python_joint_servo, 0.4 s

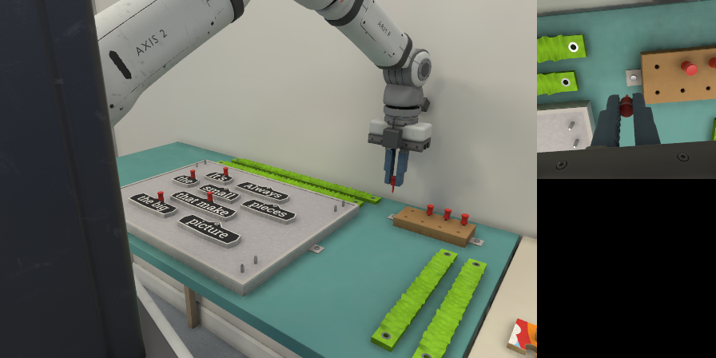R joints 89 52 69 0 59 -13, 70 -677 889, 0 -1 -100, -97 -24 0, 12. Torso joints 482. Base. Camera -386 -16 1183, 75 -55 -36, -59 -81 0
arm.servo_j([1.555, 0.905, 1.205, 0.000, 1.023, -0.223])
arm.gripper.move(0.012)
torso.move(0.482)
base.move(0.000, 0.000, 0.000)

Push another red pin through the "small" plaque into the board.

arm.servo_j([1.430, 0.765, 1.468, 0.000, 0.903, -0.098])
arm.gripper.move(0.000)
